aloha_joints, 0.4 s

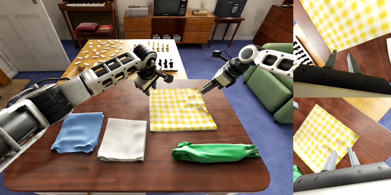R joints 79 49 -90 70 106 -61 -38, 569 -266 872, 20 40 -90, 80 -60 -9, 34. L joints 66 5 -68 66 -129 82 103, 566 -18 870, 28 -12 -95, -71 64 -29, 34. Torso joints 402. Base. Head 0 46. Camera 121 0 1277, 70 0 -72, 0 -100 0
[1.155, 0.085, -1.181, 1.152, -2.260, 1.431, 1.804, 0.31, 1.376, 0.848, -1.578, 1.213, 1.851, -1.059, -0.658, 0.31, 0.402, 0.000, 0.000, 0.000, 0.000, 0.797]

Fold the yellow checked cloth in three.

[1.195, 0.041, -1.268, 1.060, -2.293, 1.369, 1.567, 0.31, 1.404, 0.809, -1.644, 1.235, 1.701, -0.956, -0.262, 0.31, 0.403, 0.000, 0.000, 0.000, 0.000, 0.796]
